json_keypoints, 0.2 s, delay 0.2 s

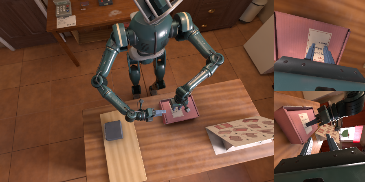R 558 -52 1057, 4 95 -32, 0 32 95, 46. L 531 74 964, 20 -1 -98, -4 -100 0, 28. Base. Camera 763 -243 1984, -39 7 -92, 21 98 -2
{"right": {"points": [553.8, -166.1, 1095.4, 558.3, -62.9, 1025.8, 558.6, -41.8, 1088.8]}, "left": {"points": [507.3, 75.0, 1081.1, 530.6, 49.5, 963.6, 532.3, 97.9, 963.4]}, "base": [0.0, 0.0, 0.000]}

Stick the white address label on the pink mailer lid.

{"right": {"points": [554.8, -173.5, 1149.4, 558.2, -76.5, 1069.5, 558.6, -48.2, 1139.4]}, "left": {"points": [512.0, 74.5, 1069.9, 535.6, 49.0, 952.6, 537.4, 97.4, 952.4]}, "base": [0.0, -0.1, 0.000]}
